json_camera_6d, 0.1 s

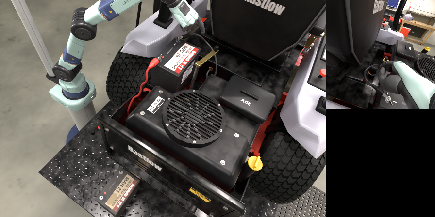R 106 -341 922, 9 22 97, 78 59 -20, 0, tips 32 78 95, 29 110 121, 5 40 64, -10 38 59, -22 37 55. Camera 1929, 9 -54 -83
{"arm": {"position": [0.106, -0.341, 0.922], "rotation": [0.614, -0.781, 0.116, 0.784, 0.586, -0.203], "gripper": 0.000, "thumb": [0.032, 0.078, 0.095], "index": [0.029, 0.110, 0.121], "middle": [0.005, 0.040, 0.064], "ring": [-0.010, 0.038, 0.059], "little": [-0.022, 0.037, 0.055]}}

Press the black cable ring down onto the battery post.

{"arm": {"position": [0.113, -0.345, 0.927], "rotation": [0.666, -0.743, 0.074, 0.737, 0.638, -0.223], "gripper": 0.000, "thumb": [0.033, 0.078, 0.095], "index": [0.029, 0.111, 0.121], "middle": [0.005, 0.040, 0.064], "ring": [-0.010, 0.038, 0.059], "little": [-0.022, 0.037, 0.055]}}
